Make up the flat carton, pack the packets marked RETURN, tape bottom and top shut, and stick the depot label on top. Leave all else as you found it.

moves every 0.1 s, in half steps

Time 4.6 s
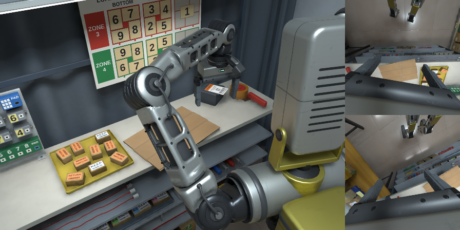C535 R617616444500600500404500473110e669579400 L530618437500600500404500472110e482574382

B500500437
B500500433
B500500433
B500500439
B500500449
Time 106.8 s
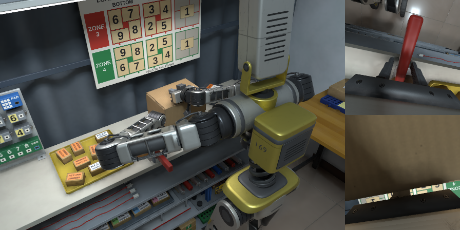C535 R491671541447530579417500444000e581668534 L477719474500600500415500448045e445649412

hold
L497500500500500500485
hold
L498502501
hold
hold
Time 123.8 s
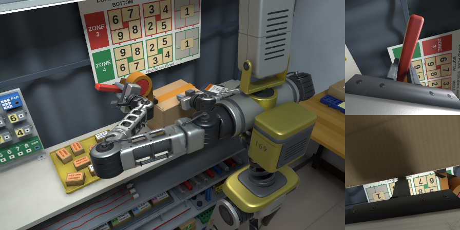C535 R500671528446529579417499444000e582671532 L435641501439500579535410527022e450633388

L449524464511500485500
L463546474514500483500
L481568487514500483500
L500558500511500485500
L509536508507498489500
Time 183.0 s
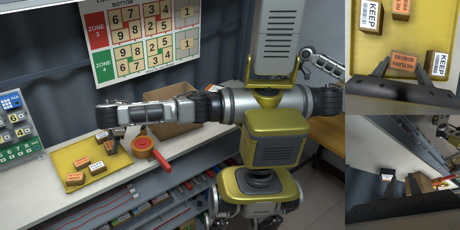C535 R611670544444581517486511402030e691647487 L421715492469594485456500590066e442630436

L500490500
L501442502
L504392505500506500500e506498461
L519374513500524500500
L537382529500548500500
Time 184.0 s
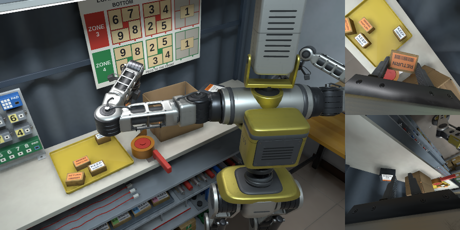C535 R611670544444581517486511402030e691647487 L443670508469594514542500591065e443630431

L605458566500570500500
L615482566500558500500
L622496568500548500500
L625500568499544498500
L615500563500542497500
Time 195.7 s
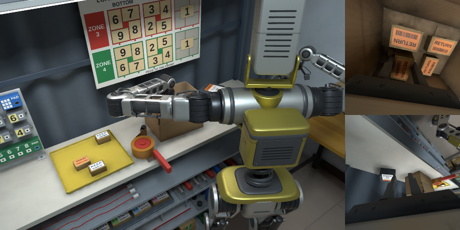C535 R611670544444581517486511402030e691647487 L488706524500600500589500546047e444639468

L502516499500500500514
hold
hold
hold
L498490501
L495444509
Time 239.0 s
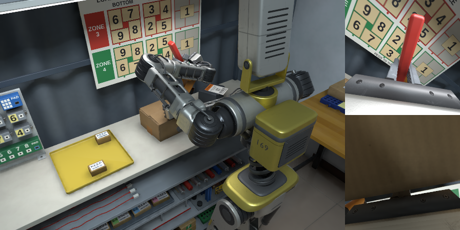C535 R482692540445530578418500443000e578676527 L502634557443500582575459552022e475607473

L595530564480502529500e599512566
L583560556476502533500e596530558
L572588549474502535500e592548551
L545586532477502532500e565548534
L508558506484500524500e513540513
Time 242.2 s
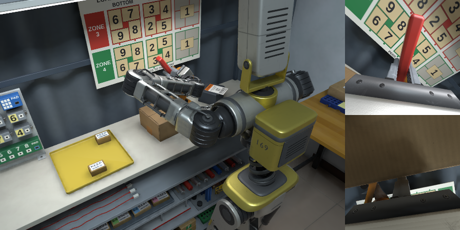C535 R489691530446531578418500443000e580678526 L487646547444500583569445547022e462617465

R516518476 L471520480507498489500
R503514495 L452520470508500488500
L433520457507500489500e452506433
L422520450507500489500e453504422
L422520450505498491500e458508418
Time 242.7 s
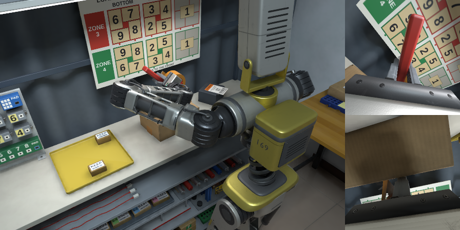C535 R491692527445530578418500443000e581680525 L473650537444500583560432541022e452621451

L423518452505498491500e463508416
L423518452504500492500
L425516451505500493500
L424518449506498492500e478532396
L423518452506498492500
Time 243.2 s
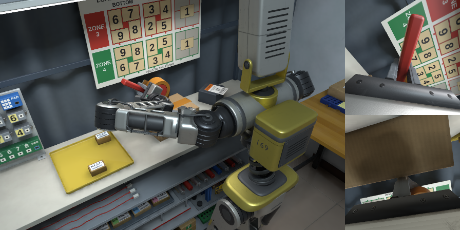C535 R492692527445529578418500443000e581680525 L453654523443500582552422536022e444626425

L423516452506500492500
L423516452506500492500
L429516452506500492500
L456510472502498496500
L485504492498498501500
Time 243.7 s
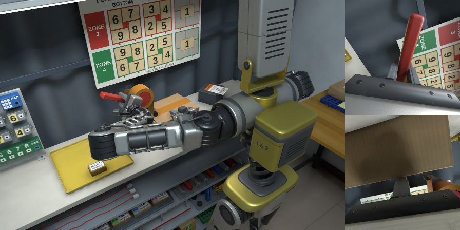C535 R491692527445529578418500443000e581680525 L435658511443500582544416531022e445630403

hold
hold
L481510490503500497500
L462520477506500492500
L454522470507498489500
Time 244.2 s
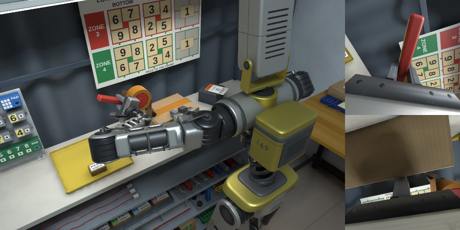C535 R492692527445529578418500443000e581680525 L432660508443500582541413528022e446631399

L454522470507498489500
L450520469508500488500
L448524466510500487500
L461544475513498481500
L481566490513498481500
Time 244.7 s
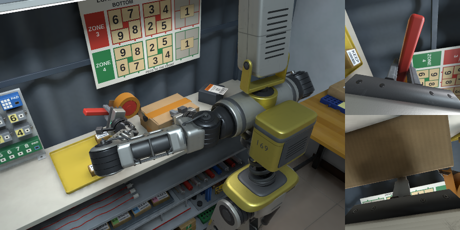C535 R491692527445530578418500443000e581680525 L419668500443500582529407521022e448634392

L500560503511500485500
L509538508507500489500
L512524508
L511522507502500496500
L512522508
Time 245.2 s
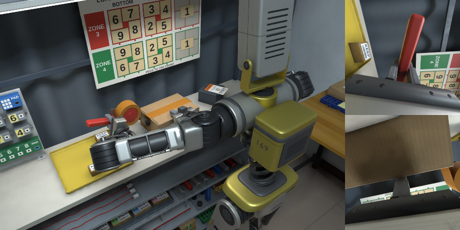C535 R491692527445529578418500443000e581680525 L420680500442500581523404517022e447637398

L515520511
hold
L507502505
hold
hold
L494470505495504509500
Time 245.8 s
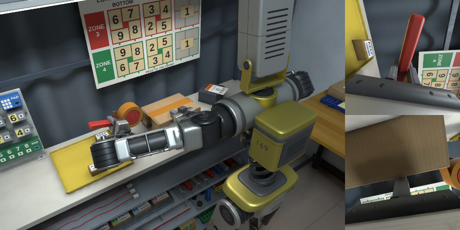C535 R491692527445529578418500443000e581680525 L422683501442500582523404517022e446638400

L484440506487506519500
L477426498484504524500
L478426492485502526500
L478428490485500526500
L480428488486500524500
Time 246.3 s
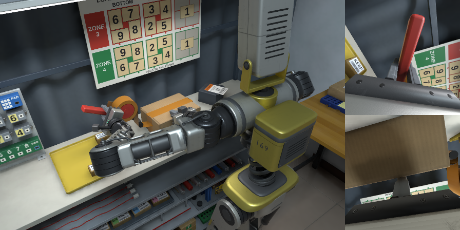C535 R491692527445529578418500443000e581680525 L417665501445501583545416530022e449633390

L487430487490500519500
L498430488492500515500
L512432490
L525436489
L537444488502500499500
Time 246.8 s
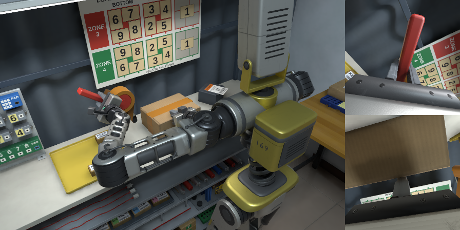C535 R491692527445530578418500443000e581680525 L418647497445500583554424536022e453633381

L544452484
L551462480
L559470480
L561474480
L559478480
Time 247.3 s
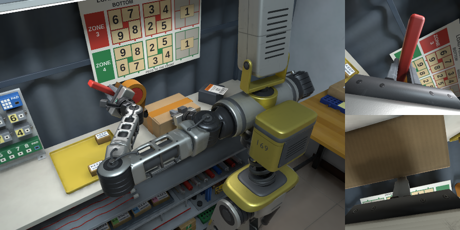C535 R491692527445530578418500443000e581680525 L433637492445500584554424536022e458633374

L537486488
hold
hold
R503508500496498495526
R517478496491488492500
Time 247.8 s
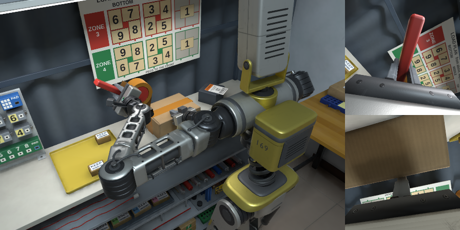C535 R492692527445530578418500442002e581680525 L437636490445500584554424536022e459634373

R529442494485478489528e533472543
R523412496489480493500e519460541 L502498499503500497500e502506499
R512412498495490497500e496464527
R503446497499496498500
L500500500500500497500
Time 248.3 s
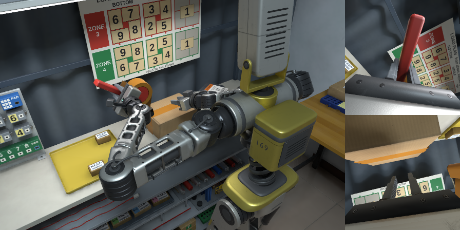C535 R496675526438539568426500432030e584673533 L437636490445500584554424535022e459635373

R500498500
hold
hold
R500500500 L500498500
B500500498
B500500492
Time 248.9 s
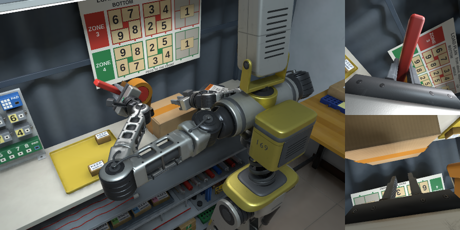C535 R496674526438539568426500432030e584673533 L437636491445500584554424536022e459634373

B500500483
B500500474
R501500502 L501498502 B500500466
B500500458
L501498502 B500500450
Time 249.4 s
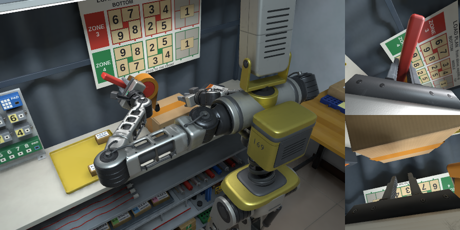C535 R506674534445539574420500441030e595673531 L444636505454500589557424530022e452634386

R503500500 B500500443
B500500438
B500500432
B500500427
L503498500 B500500424
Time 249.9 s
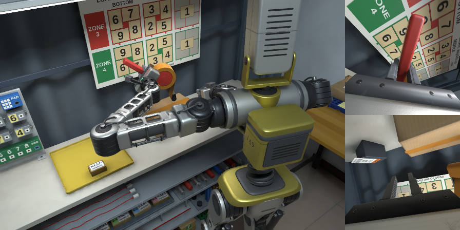C535 R532674547465539585408500462030e617673523 L464636534477500597563424515022e443634416

B500500421
B500500419
R501500502500502500500 B500500418
B500500418
B500500419
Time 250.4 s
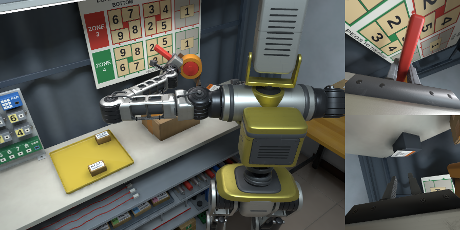C535 R567675554493539592400500492030e641673505 L499636562508500600564424495022e443634456

B500500422
B500500425
B500500428
R499500498 B500500433
B500500439
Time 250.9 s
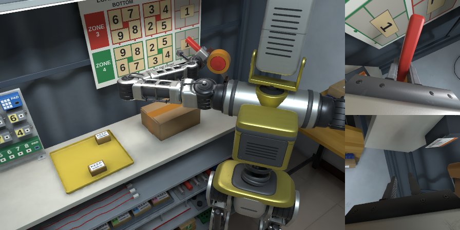C535 R600675551518539590402500520030e657673484 L536636577535500594561424478022e453634491

B500500445
B500500452
L497498500 B500500459
B500500468
R497498500 B500500476
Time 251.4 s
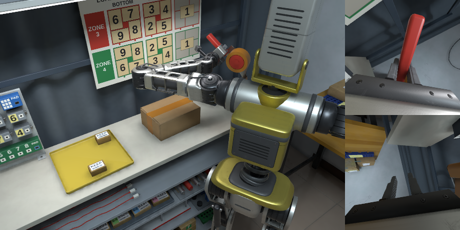C535 R619675544534539586407500537030e663673468 L560636581551500586556424468022e464634510

B500500485
R498500501500498500500 L497500500 B500500493
hold
L499498498
hold
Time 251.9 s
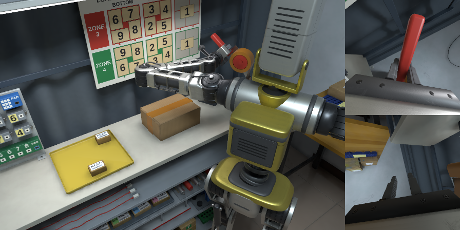C535 R621674543535539585408500538030e664673466 L564636582553500585555424466022e466634513

hold
L516528516473484471500
L532558528444466442500
L541570531435458432500
L540572526438458432500
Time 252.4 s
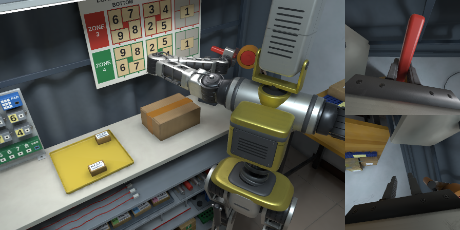C535 R621675543535539585408500539030e664673466 L571648587534516593522403508022e478630529

L538570523442456431500
L538568520445452428500
L541566515448448429500e593500552
L542566512449446430500
L542566509451444432500
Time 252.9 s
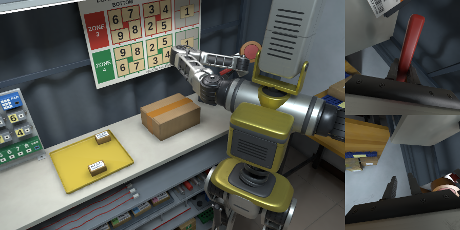C535 R621674543535539585408500539030e664673466 L581667593509548587448427545022e503629546

L544568505450442435500
L545568501450440440500
L547568497451436445500
L546568493449432449500e565532509
L546566490447430456500e566530504
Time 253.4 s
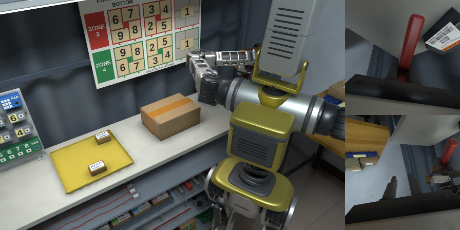C535 R621674543535539585408500539030e664673466 L594686592497584554402486517022e522638551

L548564486446430464500e572528502
L548566483444430471500
L548560483444428477500
L546554483445432484500
L531534487465458493500
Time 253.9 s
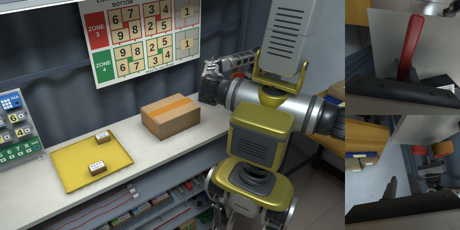C535 R621675543535539585408500539030e664673466 L607703587501600501411501455022e543647550

L512512495489484499500
L498498501500496500500
L497496503504500502500
hold
L500496500503500503500
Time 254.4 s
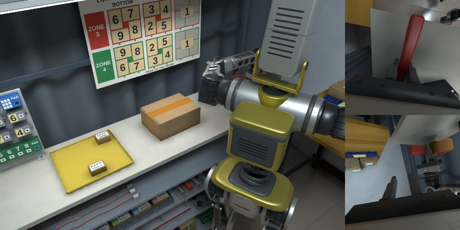C535 R621675543535539585408500538030e664673466 L607704587501600499412501452022e545648549

L500496500
hold
L498500501
L500530503
L500564503
L498570501
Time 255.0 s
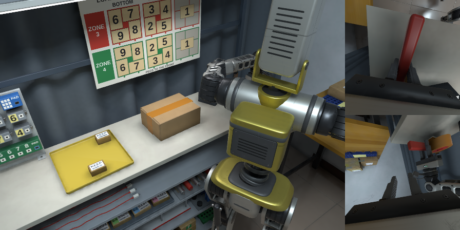C535 R621675543535539585408500539030e664673466 L607711587501600499412500452022e547651548

L498552501
L498528501504498502500
L500512500503498503528
hold
hold
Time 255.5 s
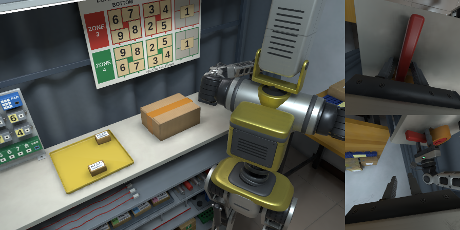C535 R621674543535539585408500538030e664673466 L607719588500600500413500451050e549654547

hold
L500494500
L502456499
L500412500e484458516
L500388500e484448516
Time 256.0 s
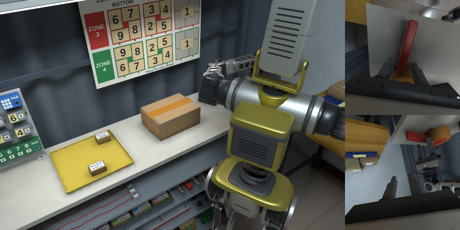C535 R621675543535539585408500538030e664673466 L607706588500600501413500451050e547650548

L499384498e490446513
L500386497
L500392500
L500430500
L500474500
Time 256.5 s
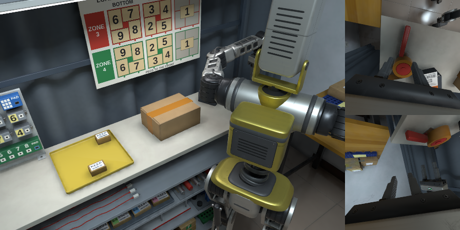C535 R621674543535539585408500539030e664673466 L607682587500600500413500451050e546637551

hold
hold
hold
B500500506
B500500518
B500500532
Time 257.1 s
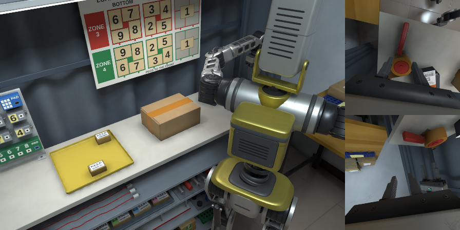C535 R618674545532539586406500535030e664673468 L602682589499600500415500448050e544637550

B500500544
R498500501 L497500500 B500500555
R497500500 L497500500 B500500563
B500500570
R497500500 B500500574
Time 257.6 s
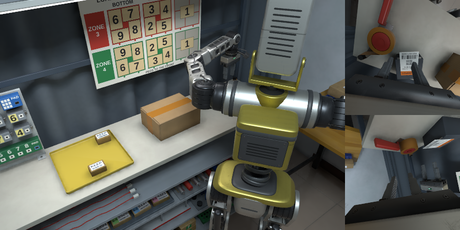C535 R592675552512539591401500513030e655673487 L566682591500600500429500430050e520637541

L500500500 B500500575
B500500573
B500500569
B500500562
B500500554
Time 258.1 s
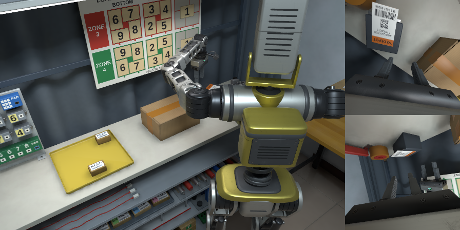C535 R561675553488539591401500487030e638673507 L527682585500600500449500414050e494637524

B500500543
R503500500 B500500530
L503500500 B500500516
R504500502 L504500502
hold
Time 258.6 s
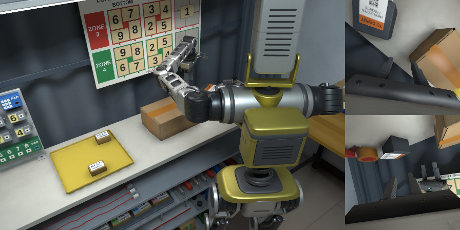C535 R553675552481539590402500480030e632673513 L516682581500600500456500410050e487637516

hold
hold
hold
R514530517466488503500
R526560531431474508500
R530564532421468521500
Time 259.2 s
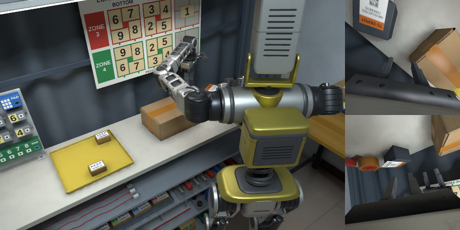C535 R555681556473559576404492472030e638673512 L516682581500600500456500410050e487637516

R526556528426466536500
R525544526436470554500
R526536528446478566500
R528528534456492576500
R531520540467504582500
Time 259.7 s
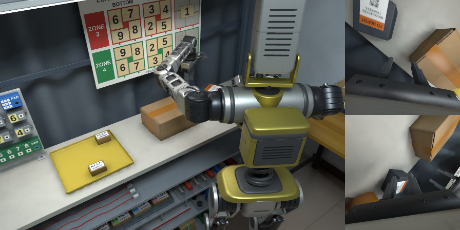C535 R563692564426562527433431472030e654678502 L516682581500600500456500410050e487637516

R534516544476518583500
R542516551481532581500
R549516553486544577500
R552518550488548567500
R536514530492534540500
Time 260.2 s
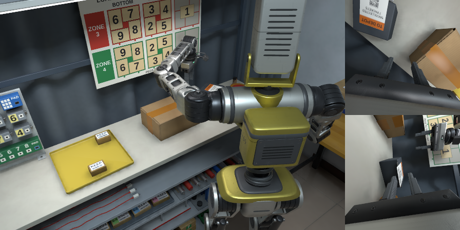C535 R575697578412505548493400498030e648695484 L516682581500600500456500410050e487637516

R512506511497514515500
R500498503
R497498500
R497498500500500500500
hold
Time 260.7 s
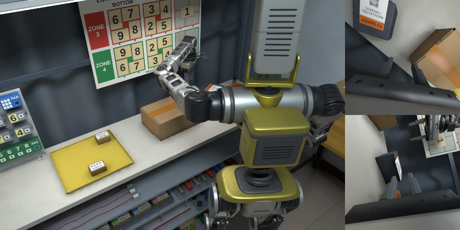C535 R577698580416500554500400500030e645697481 L516682581500600500456500410050e487637516

R494500499500500500494 L502500493
R476510512 L517500457
R454518526500498500496 L530500423
R446514529 L520502436
R455508527500500500480 L508500472
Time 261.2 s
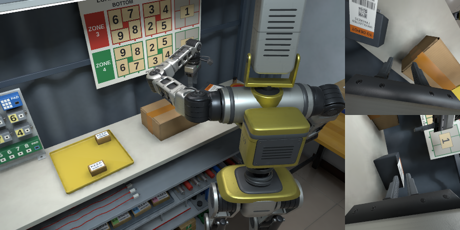C535 R567701585415500553500400500006e637696486 L520682570499600500456500410050e479640512

R476504518
L501500502
R502494496
R526488484
R539480478
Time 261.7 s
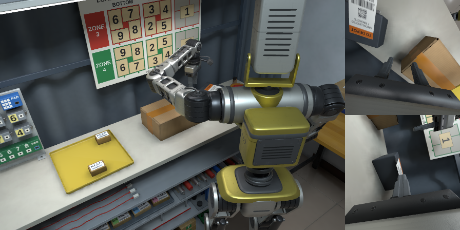C535 R569699584415500553500400500000e637696487 L521682569500600500456500410050e479640512

R538470476
R539448475
R542426473e571486485
R533410477e570474499
R518408487e556470513
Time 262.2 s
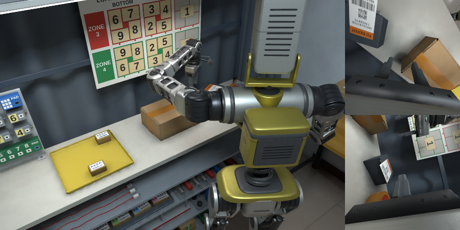C535 R579681578415500553500400500000e653694483 L521682570500600500456500410050e479640512

R505438496
R502478499
hold
R500500500
hold
B500500506
